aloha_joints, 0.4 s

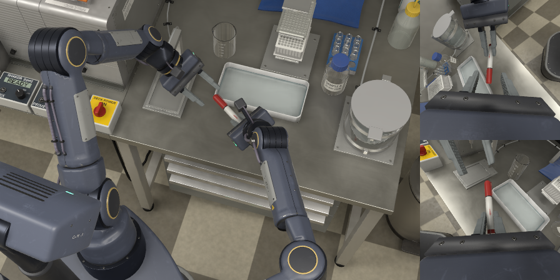R joints -10 91 61 63 114 -42 -42, 499 305 851, 3 69 -72, 96 18 21, 16. L joints 55 25 14 100 33 49 22, 452 391 902, 48 -53 -70, -87 -16 -47, 50. Torso joints 482. Camera 112 -329 2263, 19 39 -90, 88 -47 -2
[0.968, 0.437, 0.252, 1.747, 0.582, 0.859, 0.379, 0.45, -0.175, 1.581, 1.066, 1.092, 1.983, -0.727, -0.733, 0.14, 0.482]

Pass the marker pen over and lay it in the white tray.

[0.945, 0.560, 0.289, 1.725, 0.574, 0.742, 0.373, 0.45, -0.175, 1.582, 1.065, 1.092, 1.982, -0.726, -0.733, 0.00, 0.482]
